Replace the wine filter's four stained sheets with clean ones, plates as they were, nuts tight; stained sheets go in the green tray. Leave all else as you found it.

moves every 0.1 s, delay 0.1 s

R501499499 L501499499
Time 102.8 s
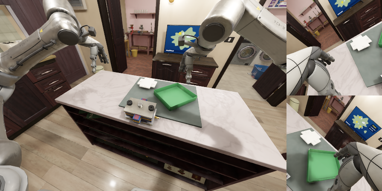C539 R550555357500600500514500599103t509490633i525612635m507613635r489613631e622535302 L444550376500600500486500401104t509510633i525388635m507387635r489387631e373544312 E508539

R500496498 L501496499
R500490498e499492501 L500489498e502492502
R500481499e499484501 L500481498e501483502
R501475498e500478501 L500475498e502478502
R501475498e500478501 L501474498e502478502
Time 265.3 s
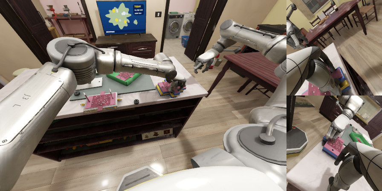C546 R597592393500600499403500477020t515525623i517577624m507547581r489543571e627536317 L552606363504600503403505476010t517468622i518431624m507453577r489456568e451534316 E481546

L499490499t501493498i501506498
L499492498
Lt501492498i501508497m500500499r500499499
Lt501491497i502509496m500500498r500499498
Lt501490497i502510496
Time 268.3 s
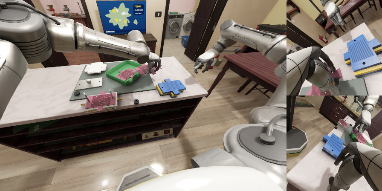C546 R597592393500600499403500477020t515525623i517577624m507547581r489543571e627536317 L514587388497599513418505442010t517467623i519431624m507451568r489453561e431514310 E481546

L460499524500489500500
L460499524500489500500e493506501
L460499524500489500500
L461498524500489501500
L461499524500489501500
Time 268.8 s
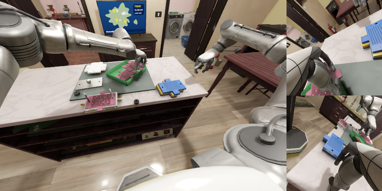C546 R597592393500600499403500477020t515525623i517577624m507547581r489543571e627536317 L493587401495599511431505427010t517467623i519431624m507451568r489453561e424516310 E481546

L463504522500489500500
L468511518501490500500e500512504
L479516511501494500500e502512504
L491517504
L498512500
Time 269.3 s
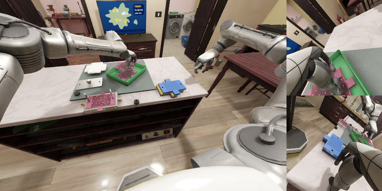C546 R597592393500600499403500477020t515525623i517577624m507547581r489543571e627536317 L478592411493599510443505418010t517467623i519431624m507451568r489453561e422521311 E481546

hold
hold
L499499497
R499497499 L499500497
R499486499 L499508498
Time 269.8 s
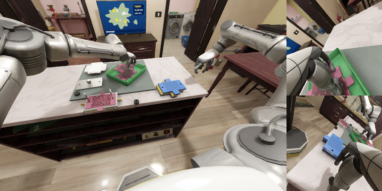C546 R597592393500600499403500477020t515525623i517577624m507547581r489543571e627536317 L477594411493599511443505418010t517467623i519431624m507451568r489453561e422523312 E481546

R497474498 L500517498
R485470495 L500528498
R470474493e497491501 L500533498e507521506
R460484491500500501500e497493502 L499530498
R456493491 L499519499t503487496i501513494
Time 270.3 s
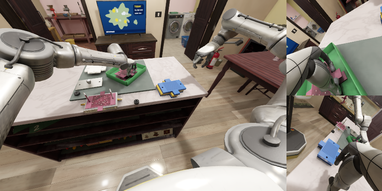C546 R589581392500600500403500477020t515525623i517577624m507547581r489543571e627533316 L478607411493599510443504418010t517467623i519431624m507451568r489453561e422529313 E481546

R455498490500501501500 L500510498t501495499i500505498
R454499490 Lt500501500i501500500
R454499490 Li501499500
R454499491 L499500498
R455499491500501501500e491501511 L499488498
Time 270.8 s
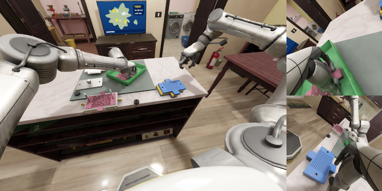C546 R566580387500600499402500478020t515525623i517577624m507547581r489543571e626532318 L478611412493599511443505418011t517467622i520430624m507451568r489453561e423532314 E481546

R454499490e490500511 L499472498t499503500i499497500
R455497490 L500454498t499506500i499494500m500501504r500501503
R455497489500500502500 L499445495t499507500i498494500m500501506r500501506
R455498490 L495444488500502500500m500500506r500501506e492470490
R455499490 L490451478499504500500m500500507r500501505
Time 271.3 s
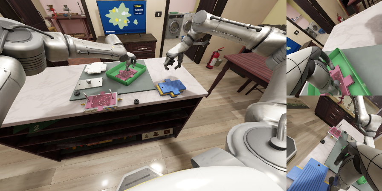C546 R542580383499600499402498479020t515525623i517577624m507547581r489543571e621532323 L477592411493599511443505418020t516474622i518424624m507452572r489454565e421523312 E481546

R454499490500501501500 L483466464498509499500m500500506r500502504
R454499490 L477483452498513499500m500501504r500502504
R454498491e479501518 L474494447498515499500m500500502
R455498491 L475499446497516498500
R456499490501501501500 L475501445496516498500e454504474
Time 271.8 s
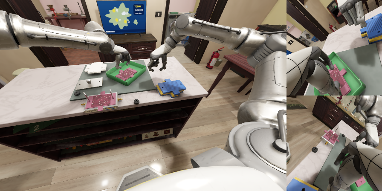C546 R519579379498600499402498480020t515525623i517577624m507547581r489543571e612534332 L468580390496599511428504431021t515475622i518423624m507453580r489457571e402511300 E481546

R456499490 L475501445497515499500
R456498490 L475500445497515499500
R455499490 L475501445496515498500
R454499491500501501500e469501517 L474501445496515498500e463513469
R454499491e468499516 L474501445497515499500e467511468
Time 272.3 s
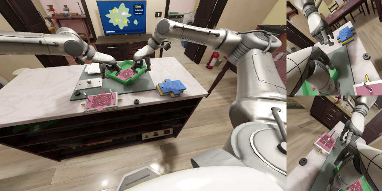C546 R495579374498600499402497481020t515525623i517577624m507547581r489543571e599535341 L456580362501600507412504452021t515475622i518423624m507453580r489457571e379513284 E481546

R455498490e467500515 L475500445497515499500e469512467
R456499490e465502514 L475502445496515499500e472514468
R456499491e464502513 L477513450496515498500e476517472
R456500492500501501500e462502512 L481526457497513498500
R455500492e462501510 L488541472498508499500
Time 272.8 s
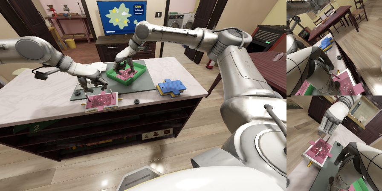C546 R472579370497600499402497481020t515525623i517577624m507547581r489543571e582534349 L443583336505600503403505477021t515475622i518423624m507453580r489457571e363518266 E481546

R455501492e460502509 L494551487
R456500493501500501500e460501507 L499549496
R456501494 L501540498
R457504493 L502522498
R459509493 L501507498
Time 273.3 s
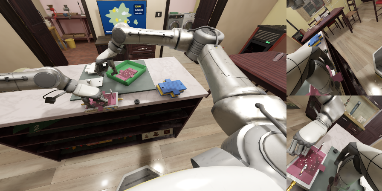C546 R448580367497600499402496482020t515525623i517577624m507547581r489543571e561534353 L441606330505600501402505481021t515475622i518423624m507453580r489457571e359529264 E481546

R467520493 L501500499
R476531495e476517501
R488540498e487520501
R497543500
R502540500
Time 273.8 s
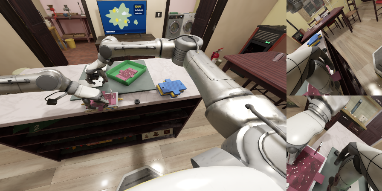C546 R434595365497600499402497482020t515525623i517577624m507547581r489543571e546540354 L441607330505600501402505481021t515475622i518423624m507453580r489457571e359530265 E481546

R503534499
R502520498
R501508499
hold
hold
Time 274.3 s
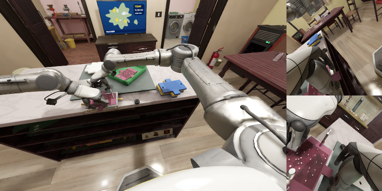C546 R434607365496600499402496482020t515525623i517577624m507547581r489543571e546549354 L441607330505600501402505481021t515475622i518423624m507453580r489457571e359530265 E481546

hold
hold
R502499499 L502499500
R503499500 L503499500
R503499500
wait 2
R501507497 L501507499
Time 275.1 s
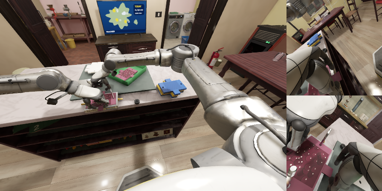C546 R435607365496600499402496482020t515525623i517577624m507547581r489543571e546549354 L442607330505600501402505481021t515475622i518423624m507453580r489457571e359530265 E481546

R502514495 L501515499
R502518496 L501518499499500501500
R501515498t500503500i500498500 L501515499t501498500i500502500
R501509499t501506500i501495500 L501510500500501500500t501495500i500506500
R501503500500501500500t501509500i501492500 Lt501492500i500509500
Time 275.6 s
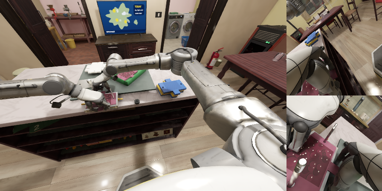C546 R435613364496600499402496482019t516525622i517576624m507547581r489543571e546553354 L442612330504600501402504481020t516474622i518424624m507453580r489457571e359533267 E481546

Rt502511500i501490500 Lt502488500i501510500
R500503500500500500500t500502500i500497499m500500499 L500504502500500499500t502488500i501506500
Rt501513496i502486494m500500497r500500498e497500500 Lt500498499i500501499
Rt503524490i505476487m500500496r500500497 Lt501489496i501509496m500500499r500500499
Rt503528488i506474485m500500496r500500497 Lt502480493i503519491m500500496r500500497
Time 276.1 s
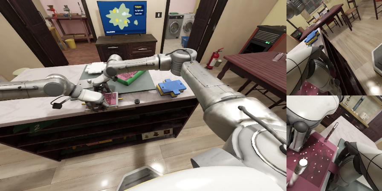C546 R435614365496600499402496482003t517536621i519565622m507547579r489543571e546553355 L441613331503600501402503480011t516470623i518434624m507453580r489457571e360533268 E481546

Rt501520491i503483491m500500497r500500497 L502503501t503470488i505525485r500500497
R501498500t501514495i503487494m500500497r500500497 Lt503472488i505520487m500500497r500500497
Rt498493503i498507505m500500505r500500504 Lt500503503i498489506m499501504r500500503
R502495499t499493503 L503496500t499505504i498486507m499501504
R502495499r500500504 L502495500t499506504i498485507m500500502
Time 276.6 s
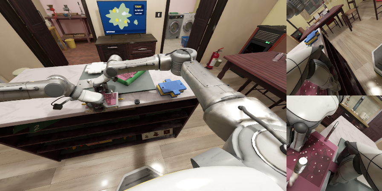C546 R435615364496600499402496482000t519544620i520556620m507546575r489543568e546553354 L441614330504600501402504481000t518458620i521446619m507453577r489457569e360534267 E481546

Li499495501m500499501
L501497500i500502499
L501499499m500500501
Lt500501500
hold
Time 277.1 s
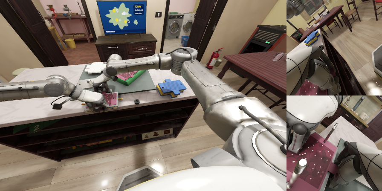C546 R435613364496600499402496482000t518539622i519563624m507547580r489543572e547552354 L442614330505600501402505481003t517463623i519435624m507453580r489457572e359534267 E481546

hold
hold
R502497498 L501495500t500500499
R503494497500499501500 L502491500500499501500
R503491497 L502489500
R502490497 L502489500t500499500
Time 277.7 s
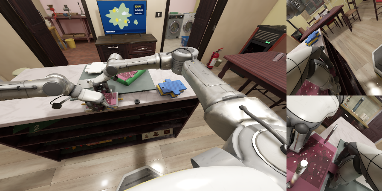C546 R435612363496600499402496482000t518539622i519563624m507547580r489543572e547552354 L442612330504600501402504480002t518463622i519436624m507453580r489457572e359533266 E481546

R501493498 L501494499t500499500
hold
hold
L501499499
hold
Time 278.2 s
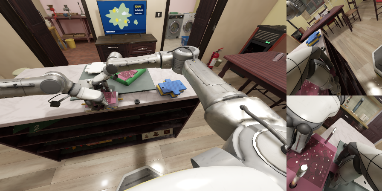C546 R435610363496600499402496482000t518539622i519563624m507547580r489543572e548551354 L442610330504600501402504480002t518462622i519436624m507453580r489457572e359532266 E481546

hold
hold
hold
hold
R502505501 L501505499500501500500
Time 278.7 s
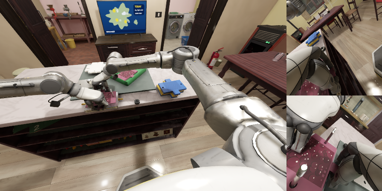C546 R435610363496600499402495482000t518539622i519563624m507547580r489543572e548551354 L442610330504600501402504480002t518462622i519436624m507453580r489457572e359532266 E481546

R502509502t500498500i500502500 L501510498t500502500i500498500
R501508501500501500500t499494500i499505500 L501508499500501500500t499505500i499495500
Rt499491500i499509500 L501503499500501500500t499508500i499492500
Rt499490500i499510500 Lt498512500i498490500
R502499499t499492500i499508500 Lt498514500i499492499
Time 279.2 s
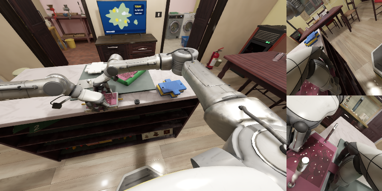C546 R435613364496600499402495482010t517532622i518570624m507547580r489543572e548552354 L442613330504600501402504482009t517466622i518429624m507453580r489457572e359534267 E481546

Rt499495500i499505500 Lt498512500
Lt499509500
Lt499507500
Lt499506500
L500499500
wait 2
R500498499 L500498500t500503500
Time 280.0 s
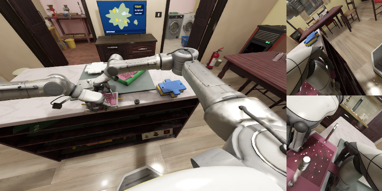C546 R436613364496600499402496482020t516525622i517577624m507547580r489543572e548553354 L442613330504600501402504482023t515477622i517423623m507453580r489457572e359534267 E481546

R500493499 L500493500t500503501
R501487499 L500487500
R501484499 L501484499500500500500t500501501
R501484499 L501484499t501497500e501492499
R501489499 L501489499t501496499
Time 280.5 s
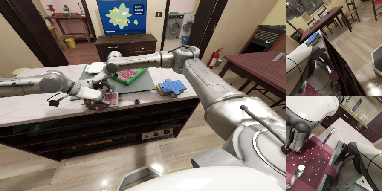C546 R435608364496600499402495482020t516525622i517577624m507547580r489543572e548550354 L442608330504600501402504482026t515480623i517423623m507453580r489457572e359532266 E481546

hold
Lt500498500
hold
R502501500 L501501499
R502507500 L502507500
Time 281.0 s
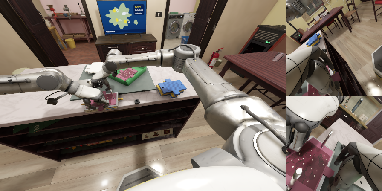C546 R435607364496600499402496482020t516525622i517577624m507547580r489543572e548549354 L442607330504600501402504482022t515475622i517423623m507453580r489457572e359530265 E481546

R503514501 L502514502500501500500
R502517500 L502517502
R502515499t500502500i500498500 L501516500t500498500i500501500
R501509499500501500500t501505500i501494500e496503500 L501510500500501500500t501496500i501505500
Rt501508500i501491500 Lt501493501i501508501
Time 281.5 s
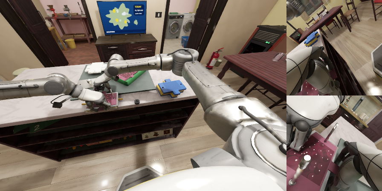C546 R436614365496600499402496483018t516526622i517575624m507547580r489543572e548553355 L442613330504600501402504482020t516474622i517424623m507453580r489457572e359534268 E481546

Rt501510501i501490500 Lt502489500i501510500
Rt501506501i501495500 Lt502488500i500507500
Rt501504500i501495500 L502503501500501499500t501493499i500505500
Rt501505499i501495498 Lt501492499i500504500
Rt501514495i502487493m500500497r500500497
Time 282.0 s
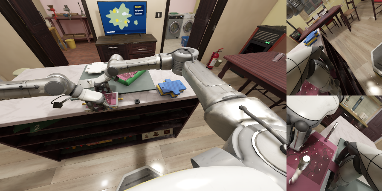C546 R436614365496600499402496483003t517536622i519565624m507547580r489543572e548552355 L442613331503600501402503482011t516471623i518434624m507453580r489457572e360534268 E481546

Rt502520492i504481490
Rt501511496i502489496m500500496r500500497
R501498499t499493503i499506504m500500502r500500502 Lt501491499
R501495499 L503499501
R501494500i499506503 L503498501i500501500
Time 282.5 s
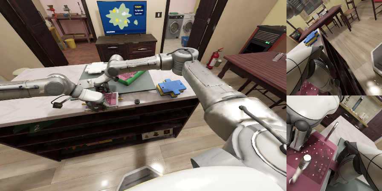C546 R436614365496600499401496483000t518542621i520559622m507546578r489543570e548552355 L442613330503600501402503482010t516471624i519436624m507453580r489457572e360534268 E481546

R501496500m499501502 Lt501492497i501505498r500500499
L503499501t502486495i502511495m500500497r500500497
Lt502480493i503515492r500500497
L501500499500500500500t502482494i503512494m500500496r500500497
L501500499t501487496i501506497m500500497r500500497
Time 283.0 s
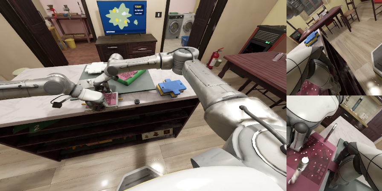C546 R436613365496600499401496483000t518539622i519563624m506547580r489543571e548552354 L442613330504600501402504482000t518459620i521447619m507453577r489457569e360534267 E481546

Lt501489497m500500497r500500497
Lm500500497r500500497
Lt502490496i501505497m500500497r500499497
L502498500t499506502i499490504m500500506r500500506
R501497499 L503497500500501500500t498507502r500501506
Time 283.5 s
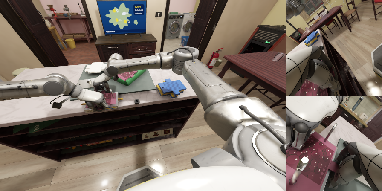C546 R436613364496600499401496483000t518539622i519563624m506547580r489543571e548552354 L442613330504600501402504482000t519457620i521446620m507453573r489456564e359534267 E481546

R501494498 L503494500500502500500t498508502r500500506
R500492498 L502491500t499505502i499497501m500500502
R500492499 L501491500
Lt500499500
Lt501496498i500502499r500500499
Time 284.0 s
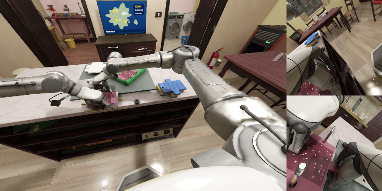C546 R436610364496600499401496483000t518539622i519563624m506547580r489543571e548550354 L442610330504600501401504484005t517465623i519436624m507453580r489457572e360533267 E481546

R501499499 Lt502492497i501506497m500500498r500500497
Lt500498500i500501500m500499500r499500500
Lt500497499i500502499m500500499r500500499
R501495499 L501495498t500495498i500505498m500500497r500500497
R502489499 L500489498t500496499i500504499
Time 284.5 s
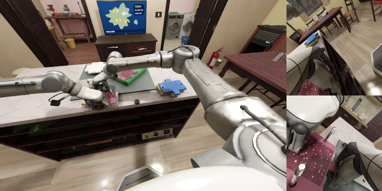C546 R436610364496600499401496483000t518539622i519563624m506547580r489543571e548550354 L442610330504600500401504484000t518459621i519439622m507453579r489457570e360533267 E481546

R502483499 L500484499t500499500i500501500m500500497r500500497
R502480499 L501481499t499502501i499498501m500500497r500500497
R502480499 L501480499r500499498
R502481499 L501480500t499502501i499498501m500499499
R501480499 L501480500m499500501r500499501e503489500
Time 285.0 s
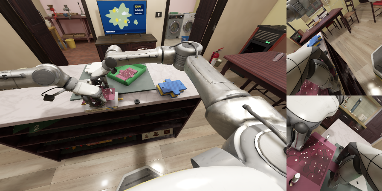C546 R436601364496600499401496483000t518539622i519563624m506547580r489543571e549546354 L442601330504600501401504484000t518458621i519440622m507453574r489456565e359530265 E481546

R501480499 L501480499i500499501m499500502r500500502e503489500
R501480499 L502479499t500501500m500500502r500501503
R501480499 L502480500t500502501i500498501m500500506r500501505
R501480499e498490499 L501481500m500500505
R501482500e497490499 L501482500m500500502r500500503
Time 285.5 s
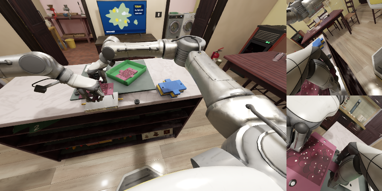C546 R436591364496600499402496483000t518539622i519563624m506547580r489543571e549541354 L442591330504600501401504484000t518460622i519438624m507453578r489457570e360524263 E481546

R501486500e498493499 L501486499t500501500m500500501
hold
hold
hold
hold
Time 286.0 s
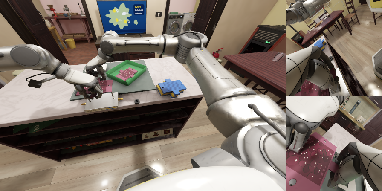C546 R436587364496600499401496483000t518539622i519563624m506547580r489543571e549537354 L442587330504600501401504484000t518462623i519437624m507454580r489456571e360522262 E481546

hold
R506495503 L506495503
R511492509 L511492509
R519493518 L519494518
R525497524 L525498524
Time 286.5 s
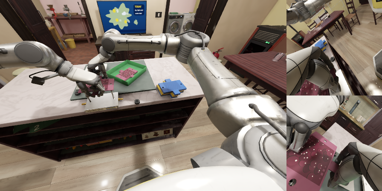C546 R439585367496600499402496483000t518539622i519563624m506547580r489543571e550537354 L445585333504600500401504484000t518462623i519437624m507454580r489456571e361522265 E481546

R528499528 L528499528e523501535
R529499528 L529499528e525499534
R530499527 L530499527
R531499525e515502499 L531499525
R532500524 L533500523
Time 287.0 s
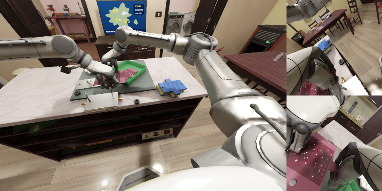C546 R453585381495600499402495483000t518539622i519563624m506547580r489543571e559539354 L459585348504600500401504484000t518462623i519437624m507454580r489456571e372522281 E481546

R534501521 L535501520
R537502518 L537502518e530501527
R539501516500499500500 L540502516501499500500
R542502513 L543502513
R544503510500499500500e525502495 L546503510501498500500
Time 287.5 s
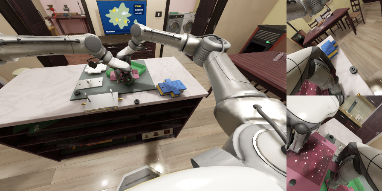C546 R472586392495600499402495482000t518539622i519563624m506547580r489543571e570541352 L478586358504600500401504483000t518462623i519437624m507454580r489456571e387522295 E481546

R545504507500498500500 L547503506
R545503504 L547503504501498500500e536499519
R545503503500499499500 L547504503e538498518
R545504503500499499500 L547504502501499499500e539498516
R546505502 L547504501500499499500
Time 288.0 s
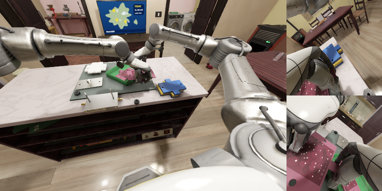C546 R496589396495600499402495480000t518539622i519563624m506547580r489543571e587542347 L503589362503600500402503481000t518462623i519437624m507454580r489456571e406521306 E481546

R546504502500498499500 L547504502
R545504502 L547504502501498500500
R545504502 L547504502e543503509
R545504502499499500500 L547503502e546504508
R545503502499498500500 L547504502501499499500
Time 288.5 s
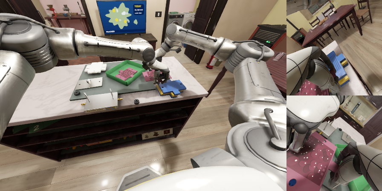C546 R520591397495600499402495478000t518539622i519563624m506547580r489543571e601543340 L528591364503600500402503479000t518462623i519437624m507454580r489456571e428522312 E481546

R545505503 L546505502501498499500
R543508503500499499500e513500491 L544508502
R535515502 L536515501
R525522500500499499500t500498500i500501500 L526522500501499500500t500501500i500499500
R513524499t499495500i499505500 L513524500t499505500i499495500e519517501
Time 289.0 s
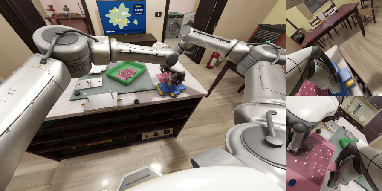C546 R541597399495600499403495476001t518539622i519563624m506547580r489543571e610544334 L550597365503600500403503477000t518462623i519437624m507454580r489456571e450527315 E481546

R504521499t499492500i499508500 L505522499t499508500i499492500e511514501
R500517499t498490500i498510500 L500517499t498510500i498490500e505513501
R499512499t498489500i498510499 L499511498t498510499i498490499e503510501
R500505498t498489500i498510499 L499505498t498511499i498490499
Rt498489503i499511503 L499502498t498512502i499490502
